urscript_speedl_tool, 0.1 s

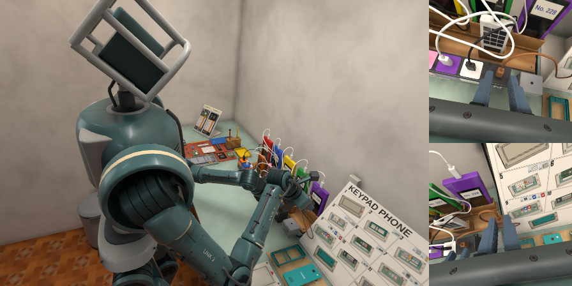R 347 592 594, 66 71 22, 32 -1 -95, 11. L 277 679 698, 66 72 23, 33 -1 -94, 26. Base. Camera 1584, 1 51 86, 100 -3 0

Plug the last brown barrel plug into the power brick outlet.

speedl(in_tool([-0.064, -0.032, 0.008, 0.00, 0.00, 0.00]), a=5) # right
rq_move(254) # right
speedl(in_tool([0.044, -0.070, -0.201, 0.00, 0.00, 0.00]), a=5) # left
rq_move(195) # left
set_base([0.000, 0.000, 0.00])
